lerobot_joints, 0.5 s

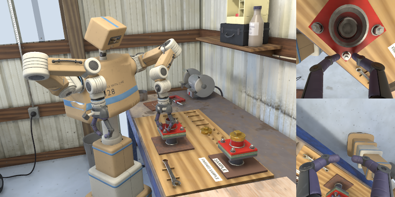R joints 136 47 -121 131 -74 26 -10, 301 -304 242, 0 1 -100, -100 0 0, 24, tips 0 -21 130, 0 20 130. L joints 114 -1 -120 99 -57 19 18, 354 77 142, -1 1 -100, 99 16 0, 27, tips 0 23 146, 0 -21 146. Torso joints 580. Base. Camera 1109 -952 740, -61 73 -32, 78 62 -7
{"right_j1.pos": 136.4, "right_j2.pos": 46.9, "right_j3.pos": -120.7, "right_j4.pos": 131.0, "right_j5.pos": -73.7, "right_j6.pos": 25.5, "right_j7.pos": -10.4, "right_grip.pos": 19, "right_thumb_x.pos": 0.0, "right_thumb_y.pos": -20.8, "right_thumb_z.pos": 130.1, "right_index_x.pos": 0.0, "right_index_y.pos": 20.2, "right_index_z.pos": 130.3, "left_j1.pos": 114.4, "left_j2.pos": -0.7, "left_j3.pos": -120.0, "left_j4.pos": 99.3, "left_j5.pos": -57.2, "left_j6.pos": 19.3, "left_j7.pos": 18.5, "left_grip.pos": 21, "left_thumb_x.pos": 0.0, "left_thumb_y.pos": 22.9, "left_thumb_z.pos": 145.9, "left_index_x.pos": 0.0, "left_index_y.pos": -20.8, "left_index_z.pos": 146.2, "t1.pos": 580.3, "forward.pos": 0.0, "left.pos": 0.0, "turn_left.pos": 0.0}

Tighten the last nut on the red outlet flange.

{"right_j1.pos": 136.3, "right_j2.pos": 47.0, "right_j3.pos": -120.7, "right_j4.pos": 130.9, "right_j5.pos": -73.7, "right_j6.pos": 25.5, "right_j7.pos": -10.4, "right_grip.pos": 19, "right_thumb_x.pos": 0.0, "right_thumb_y.pos": -20.8, "right_thumb_z.pos": 130.1, "right_index_x.pos": 0.0, "right_index_y.pos": 20.3, "right_index_z.pos": 130.2, "left_j1.pos": 111.2, "left_j2.pos": -0.4, "left_j3.pos": -118.5, "left_j4.pos": 97.7, "left_j5.pos": -58.7, "left_j6.pos": 17.2, "left_j7.pos": 29.8, "left_grip.pos": 20, "left_thumb_x.pos": 0.0, "left_thumb_y.pos": 20.9, "left_thumb_z.pos": 145.9, "left_index_x.pos": 0.0, "left_index_y.pos": -20.7, "left_index_z.pos": 146.3, "t1.pos": 580.3, "forward.pos": 0.0, "left.pos": -0.1, "turn_left.pos": 0.0}
